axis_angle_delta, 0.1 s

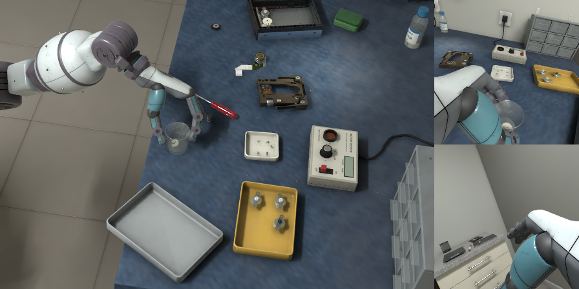R 637 -98 267, 13 87 -48, 93 5 35, 119, tips 21 -14 152, 30 130 154, 6 130 155. L 292 740 40, 64 -8 -76, -13 -99 0, 47, tips 21 -22 153, 30 -90 155, 6 -89 154. Camera 1332 346 1296, -59 28 -76, 36 93 7

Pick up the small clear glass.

left position: 0.0 0.0 0.0; gripper: 3.1; thumb: 0.2 -2.1 -0.4; index: 0.0 1.4 -0.3; middle: 0.0 0.7 -0.2
